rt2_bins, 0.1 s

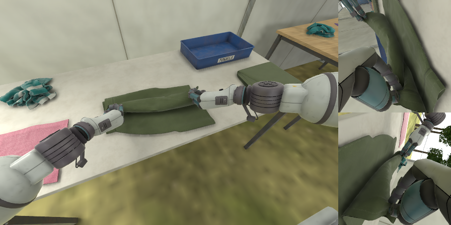R 591 -293 118, 91 1 -42, -2 100 -1, 0, tips 21 51 152, 29 68 154, 6 67 153. L 658 80 76, 90 2 -43, -2 100 0, 0, tips 21 -53 151, 31 -70 155, 7 -62 152. Base. Head -20 52. Camera 221 -26 536, 58 -21 -78, -34 -94 0

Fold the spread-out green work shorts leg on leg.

0 125 127 124 128 128 128 255 128 128 128 128 128 128 128 128 128 126 128 127 128 128 128 255 128 128 128 128 128 128 128 128 128 128 128 128 128 128
